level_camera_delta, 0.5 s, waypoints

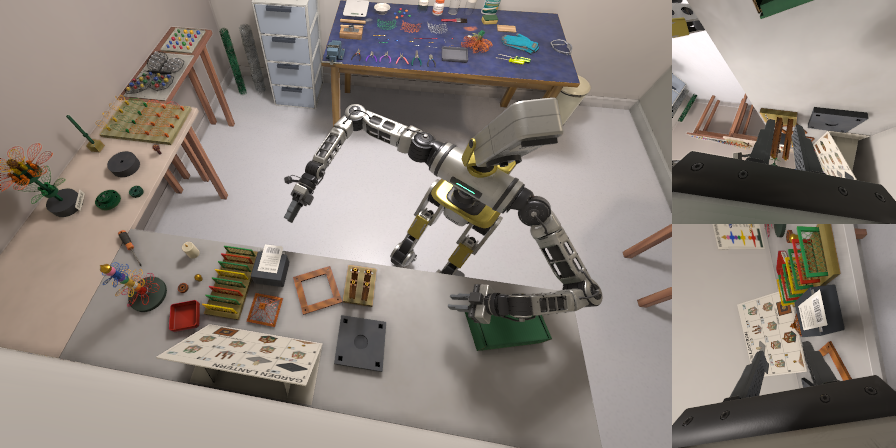R -198 1036 632, -46 32 -83, 5 94 34, 51. L 370 1076 318, -66 71 27, -38 0 -93, 26. Base. Camera 1232, -2 86 50, 100 2 0

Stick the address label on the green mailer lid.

R450592475500501501500 L500500500
